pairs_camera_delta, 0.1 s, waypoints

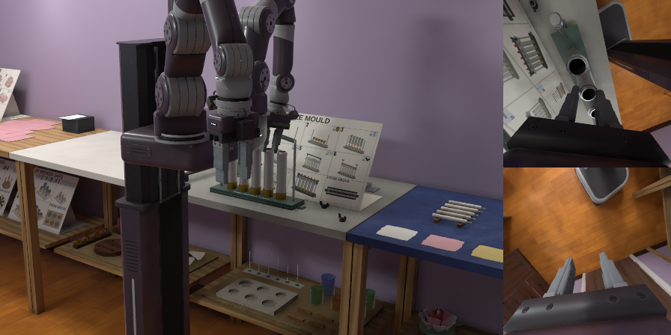R -36 14 1223, -1 96 27, 76 -16 63, 47. L 57 -63 2027, -19 96 20, -88 -8 -46, 32. Base. Camera 649, 1 -97 -26

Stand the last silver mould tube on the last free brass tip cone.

R: position x=+0 y=+0 z=+0 rotation rx=+0.1 ry=-0.1 rz=-0.1 | L: position x=-1 y=+3 z=+1 grip=-10 | base forward=+1 left=+0 turn_left=+0.0
